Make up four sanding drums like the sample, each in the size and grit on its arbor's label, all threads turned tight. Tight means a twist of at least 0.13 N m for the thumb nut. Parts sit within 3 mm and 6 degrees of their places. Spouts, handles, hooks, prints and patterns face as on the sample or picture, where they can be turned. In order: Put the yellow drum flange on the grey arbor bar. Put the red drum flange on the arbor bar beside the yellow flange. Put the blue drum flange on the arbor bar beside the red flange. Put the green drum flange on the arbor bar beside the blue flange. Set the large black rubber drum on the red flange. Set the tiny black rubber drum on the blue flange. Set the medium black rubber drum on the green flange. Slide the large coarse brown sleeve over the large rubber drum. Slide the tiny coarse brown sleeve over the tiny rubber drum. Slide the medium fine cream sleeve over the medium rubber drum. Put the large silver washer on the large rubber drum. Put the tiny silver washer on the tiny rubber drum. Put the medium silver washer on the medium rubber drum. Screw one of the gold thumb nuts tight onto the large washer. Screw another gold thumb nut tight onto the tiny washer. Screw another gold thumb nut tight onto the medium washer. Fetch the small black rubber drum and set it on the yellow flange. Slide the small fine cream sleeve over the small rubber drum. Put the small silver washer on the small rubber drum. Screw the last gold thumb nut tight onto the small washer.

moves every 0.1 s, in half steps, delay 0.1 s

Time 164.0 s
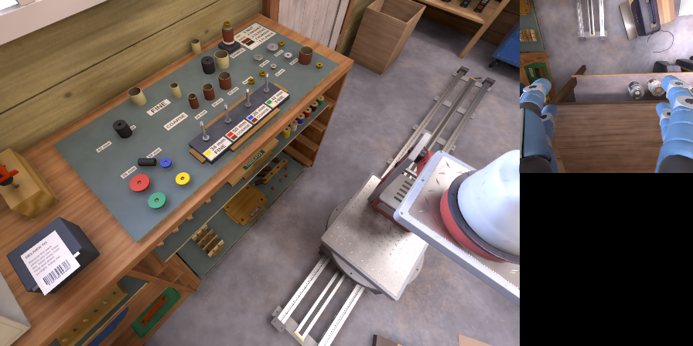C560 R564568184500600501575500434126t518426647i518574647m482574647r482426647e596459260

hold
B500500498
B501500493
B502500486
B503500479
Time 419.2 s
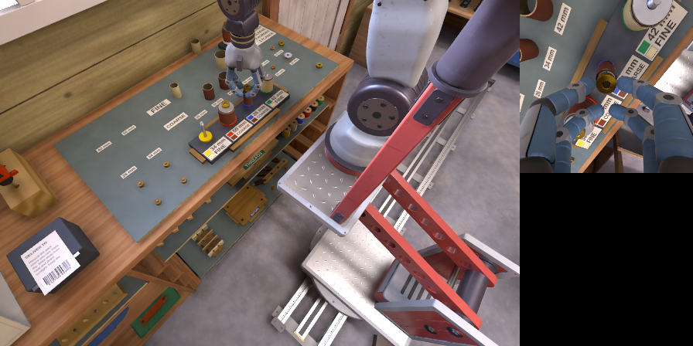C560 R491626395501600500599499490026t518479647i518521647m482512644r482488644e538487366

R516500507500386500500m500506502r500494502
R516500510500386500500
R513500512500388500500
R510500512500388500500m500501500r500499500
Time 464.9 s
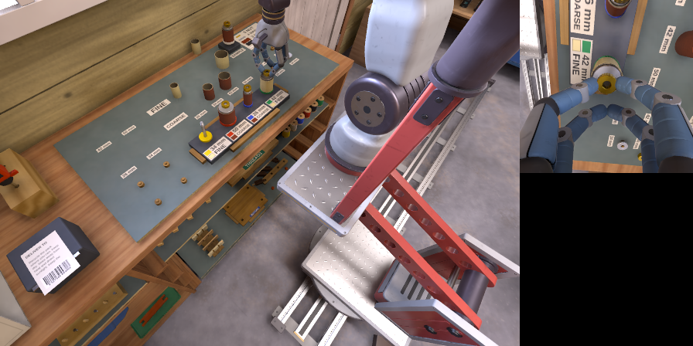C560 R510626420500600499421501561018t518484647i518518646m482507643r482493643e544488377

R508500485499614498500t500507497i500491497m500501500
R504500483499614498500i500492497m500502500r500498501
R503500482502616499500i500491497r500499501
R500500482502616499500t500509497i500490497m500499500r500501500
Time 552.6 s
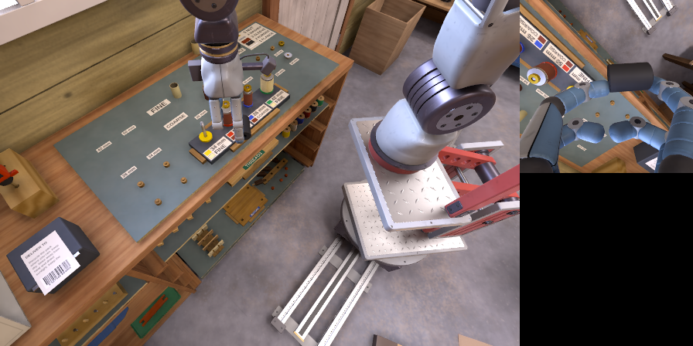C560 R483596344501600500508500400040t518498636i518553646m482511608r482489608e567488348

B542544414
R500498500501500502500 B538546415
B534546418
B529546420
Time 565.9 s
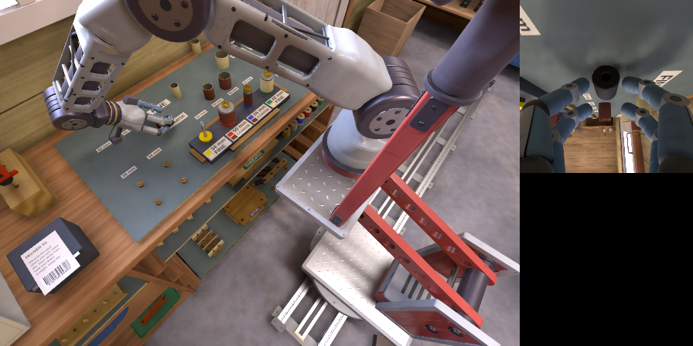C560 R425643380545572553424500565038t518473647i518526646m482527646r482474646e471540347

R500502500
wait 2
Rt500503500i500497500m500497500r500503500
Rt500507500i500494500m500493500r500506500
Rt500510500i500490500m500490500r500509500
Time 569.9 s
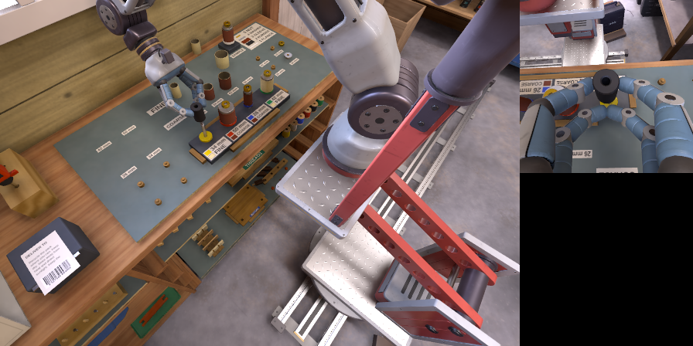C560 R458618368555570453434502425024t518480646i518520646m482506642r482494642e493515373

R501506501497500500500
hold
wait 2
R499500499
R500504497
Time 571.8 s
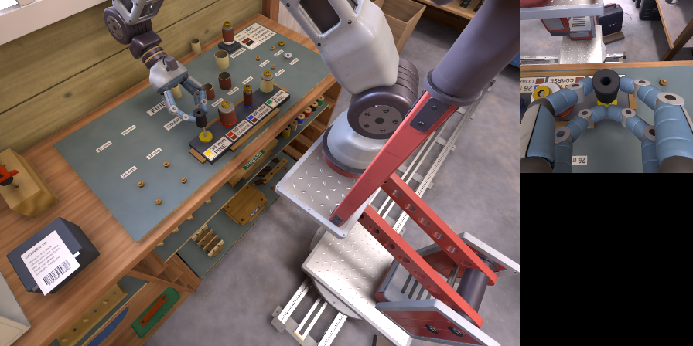C560 R458623368554569452434500425025t518480646i518521646m482506642r482494642e491518374

R500536500
R500542500
R500544500
R500540500
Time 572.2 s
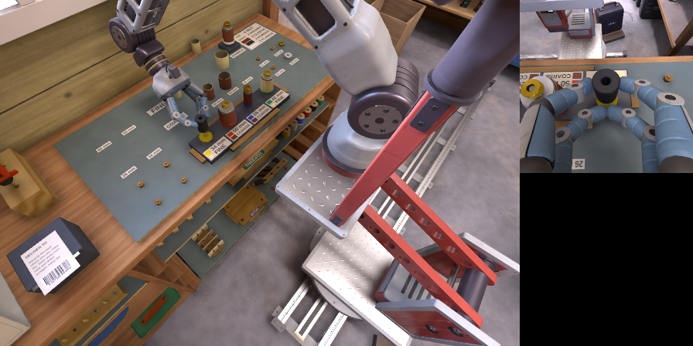C560 R458630368555569452434500425025t518480646i518521646m482506642r482494642e488521375

R500528500
R500516500
R500508500
hold
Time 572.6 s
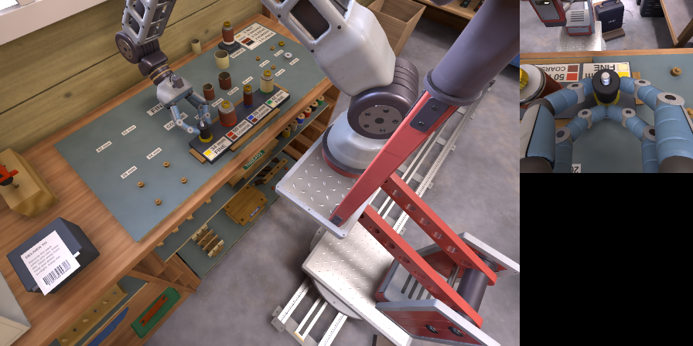C560 R458636368555569452434500425025t518480646i518521646m482506642r482494642e485525376

R500502500
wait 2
Rt500507498i500489497m500498499r500502499
Rt500501500i500499500m500499500r500501500
Rt500499500i500501500m500501500r500499500
hold
Rt500499500i500501500m500501500r500499500
Rm500501500r500498500
Rt500495500i500505500m500506501r500494501
Rt500491500i500508500m500516503r500484503
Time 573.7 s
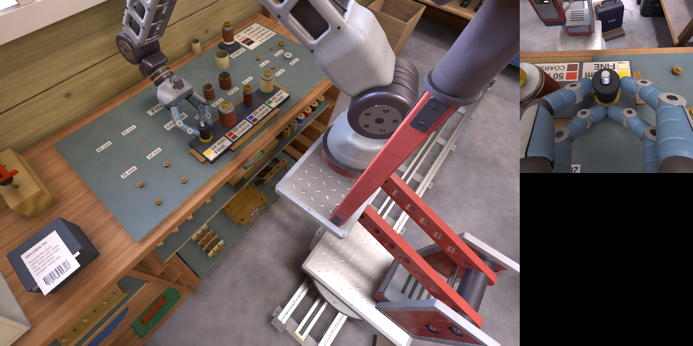C560 R458637368555569452434500425030t518477647i518523647m482508642r482492642e485525376

Rm500517504r500483504
Rt500497500i500503500m500514503r500486503
Rt500501500m500509502r500491502
Ri500499500
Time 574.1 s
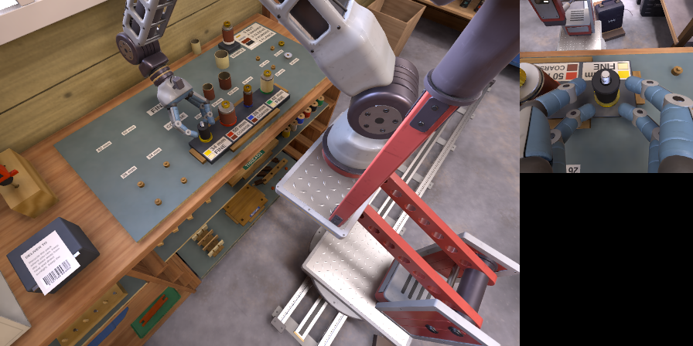C560 R458637368555569452434500425045t518469647i518530647m482524646r482476646e485525376

hold
hold
R500484500m500501500
R500466503
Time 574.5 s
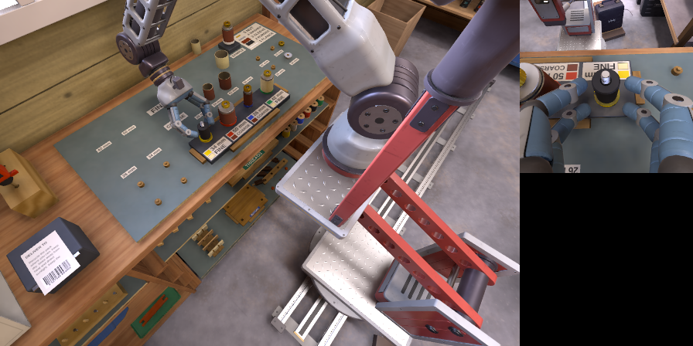C560 R458637368555569452434500425043t518471647i518530647m482528647r482472646e485525376

R498450515
R495446534501500504500
R491456565509506522500
R488476591518514538500
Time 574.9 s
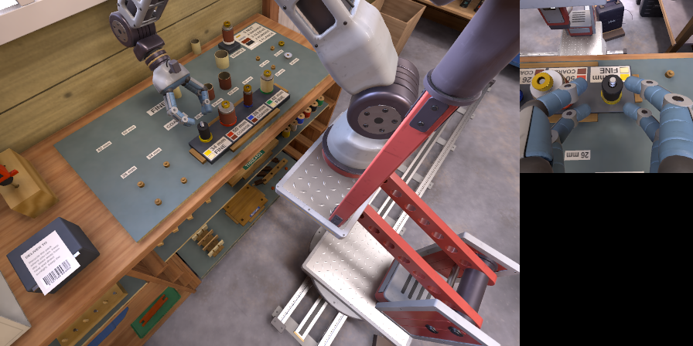C560 R457626373552571453433499425043t518471647i518529647m482529647r482471646e489520376

R487490608522514542500
R486498610522510537500
R485502608522508531500
R485504608523506528500
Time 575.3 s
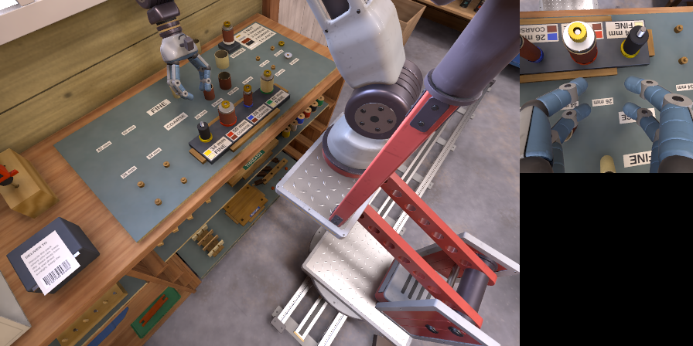C560 R454625395525589461428490431043t518471647i518529647m482529647r482471646e501512382

R485506608521504527500
R484506608523504525500
R483506607524502524500
R483504607524502521500
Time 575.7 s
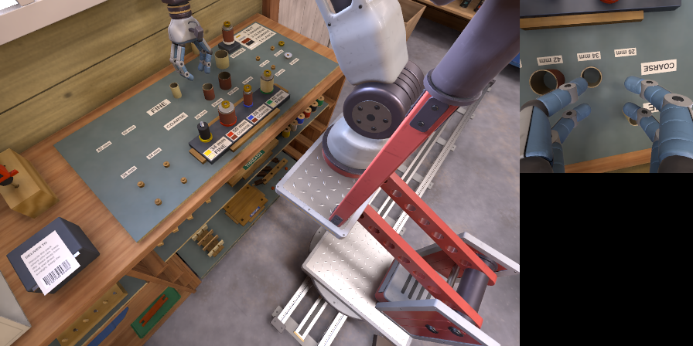C560 R450627419507597475428487432043t518471647i518529647m482529647r482471646e507510389

R485506605524500521500
R485506605526500520500
R485506605527498518500
R483508607527498518500
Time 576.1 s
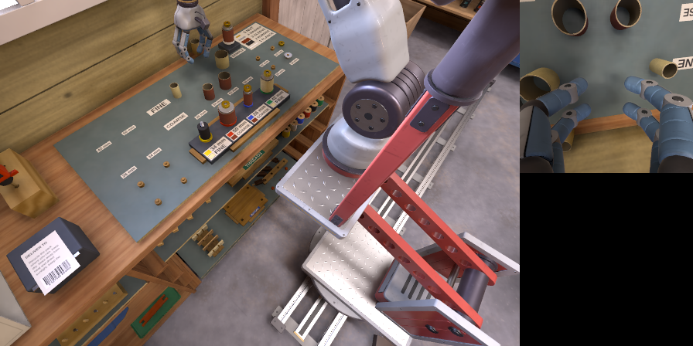C560 R446628442492599493430489430043t518471647i518529647m482529647r482471646e510512395

R483508607526498517500
R483510604525498515500
R485510597525496513500
R487512587524496511500
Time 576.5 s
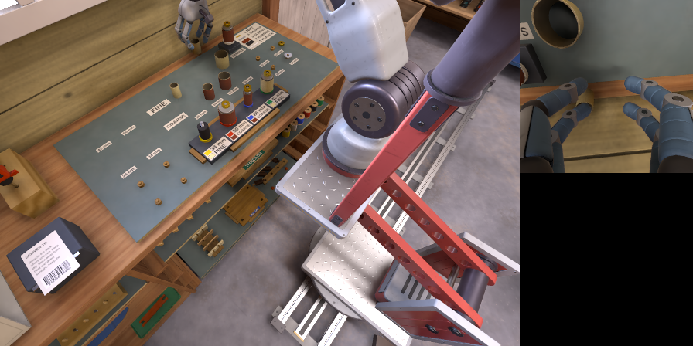C560 R442630465480597510432494427043t518471647i518529647m482529647r482471646e510516402

R488514567519496509500
R492514548514498506500
R494510527
R498510513
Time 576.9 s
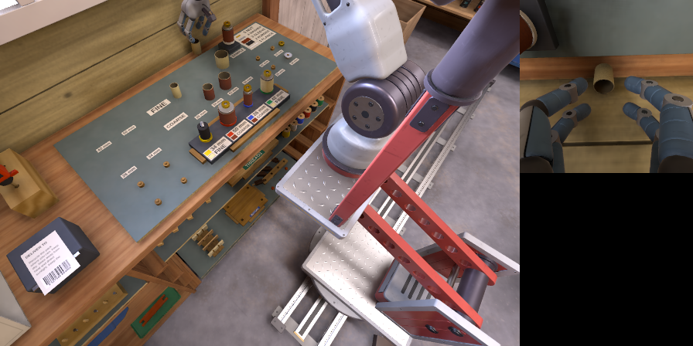C560 R440632478475594521434499425043t518471647i518529647m482529647r482471647e509521407

hold
hold
hold
R499514499
R499528499
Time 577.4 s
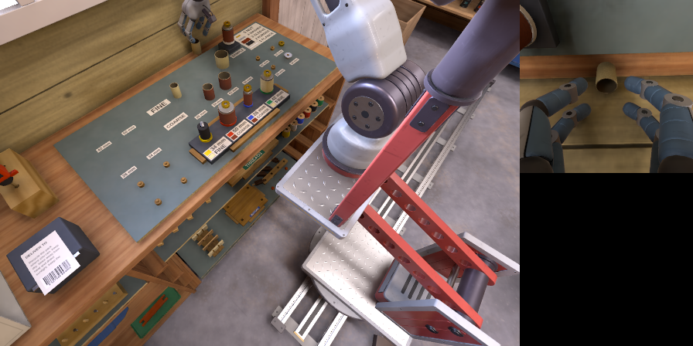C560 R440633479475594522434500425043t518471647i518529647m482529647r482471646e509522408

R500542500
R500544500
R500542500
R500534500
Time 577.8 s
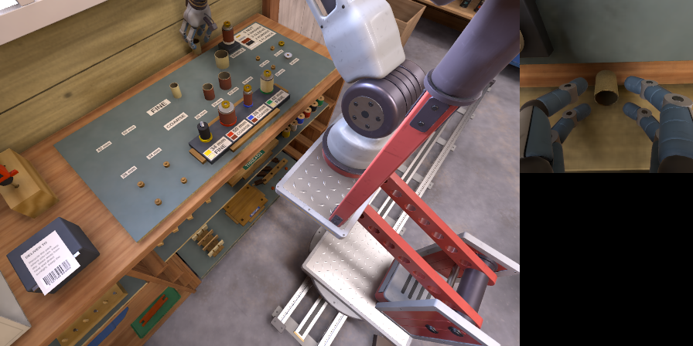C560 R440641479475594522434500425043t518471647i518529647m482529647r482471647e507526410

R500524500
R500512500
R500504500
hold
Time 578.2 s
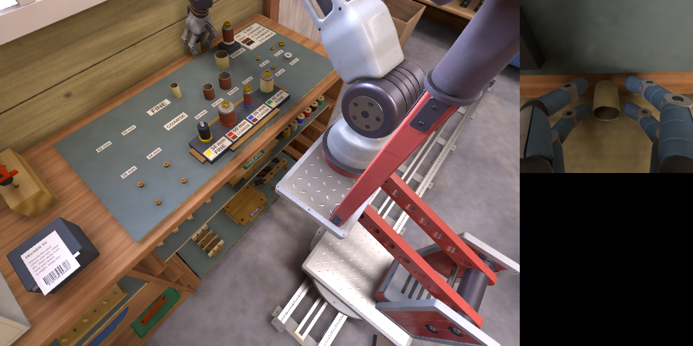C560 R440646479475594522434500425043t518471647i518529647m482529647r482471647e506528411

hold
Rt500502500i500498500m500498500r500502500
Rt500506500i500495500m500495500r500505500
Rt500509500i500491500m500491500r500508500
Rt500511500i500489500m500489500r500510500
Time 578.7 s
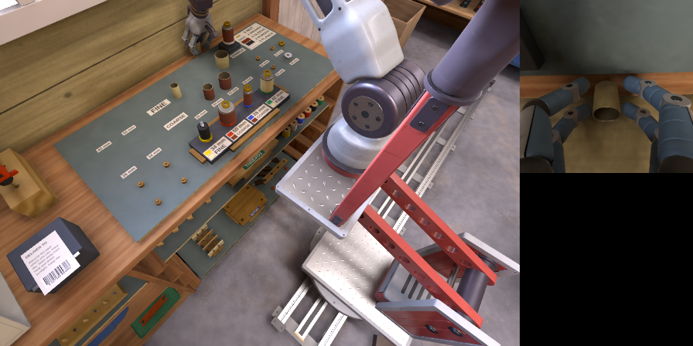C560 R440646479475594522434500425036t518474647i518527647m482526647r482474646e506528412

Rt500506500i500489500m500495500r500504500
Rt500506500i500495500m500501500r500499500
Rt500502500m500497499r500503499
R500502500t500504498i500496498m500490497r500509497
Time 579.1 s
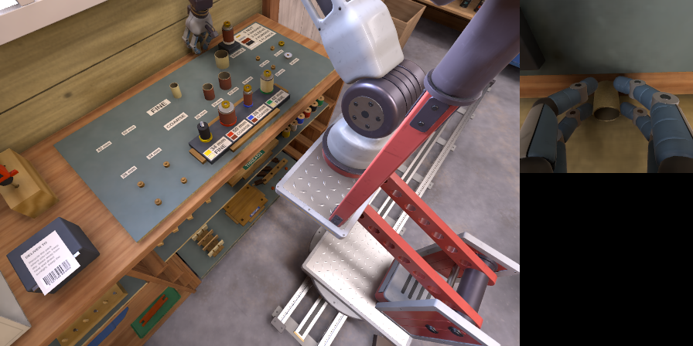C560 R440646479475594522434500425017t518484647i518516647m482525648r482475647e506528412

Rt500507497i500489496m500483495r500517495
Rt500512495i500483492m500477492r500523492
Rt500510496i500485494m500477492r500523492
Ri500491496m500477491r500523492
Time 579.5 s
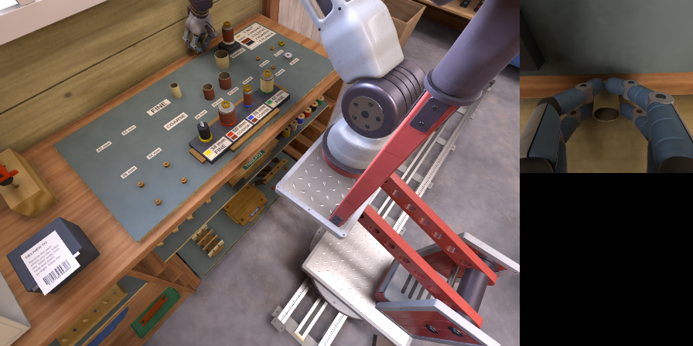C560 R440646479475594522434500425000t518492643i518505642m482523647r482477647e506528412

Rt500501499i500498499m500481493r500519494
Rt500494502i500508503m500492498r500508498
Rt500494502i500509503m500493498r500507498
hold
Rt500502499i500497499m500485496r500515496
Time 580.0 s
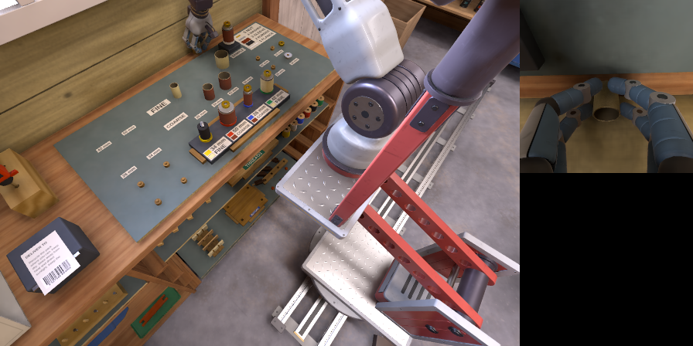C560 R440646479475594522434500425009t518487645i518512645m482523647r482476647e506528412

Rt500509496i500488495m500478492r500522492
Rt500509496i500486494m500477491r500523491
Ri500491496r500523492
Rt500501500i500498499m500481494r500519494
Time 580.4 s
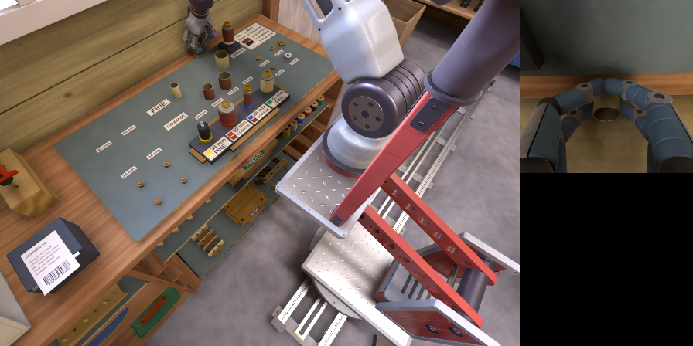C560 R440646479475594522434500425000t518493643i518505642m482522647r482477647e506528412

Rt500494502i500508503m500492498r500508498
Rt500494502i500509503m500493498r500507498
Rt500495502i500507503m500493498
Rt500502500i500497499m500485496r500515496
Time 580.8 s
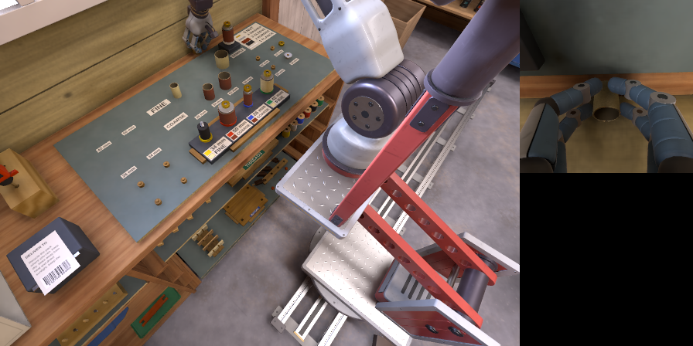C560 R440646479475594522434500425008t518488644i518511644m482523647r482476647e506528412

Rt500509497i500487495m500478492r500522493
Rt500510496i500486494m500477491r500523492
Rt500506497i500491496
Rt500501499i500498499m500481494r500518494
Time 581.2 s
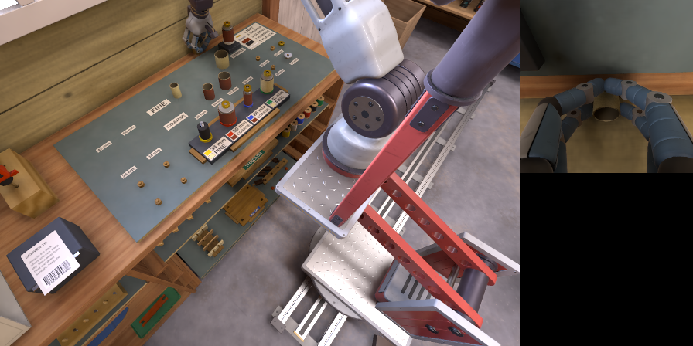C560 R440646479475594522434500425000t518493643i518505642m482522647r482477647e506528412

Rt500494502i500508503m500492498r500508498
Rt500493502i500509503m500493498r500507498
Rt500495502
Rt500503500i500497499m500485496r500514496
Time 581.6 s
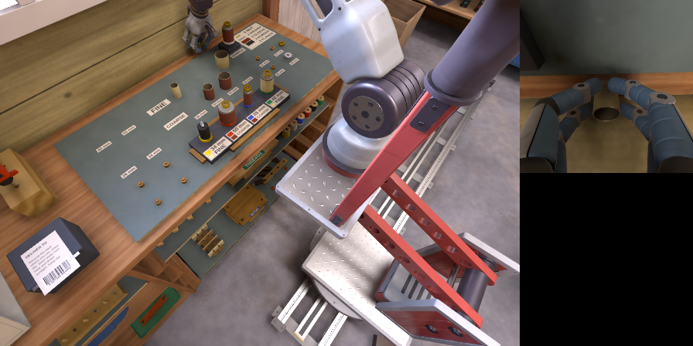C560 R440646479475594522434500425008t518487645i518511644m482523647r482476647e506528412

Rt500509496i500487494m500478492r500522492
Rt500510496i500486494m500477492r500523492
Rt500506497i500491496
Rt500501500i500498500m500481494r500518494
